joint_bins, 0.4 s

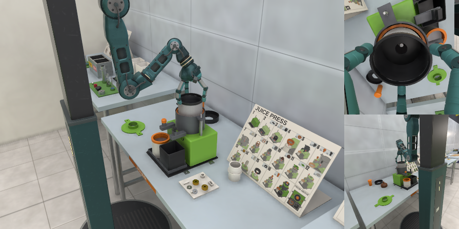R joints 7 -2 136 -23 -99 -152, 366 -78 306, 1 1 -100, -70 71 0, 109, tips 0 -63 153, 53 31 153, -54 31 153. Torso joints 811. Base. Camera -227 -1144 860, 38 80 -46, 90 -44 -2

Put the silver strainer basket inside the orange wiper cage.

128 115 107 129 159 141 161 128 128 128 129 128 128 128 127 128 128 128 128 128
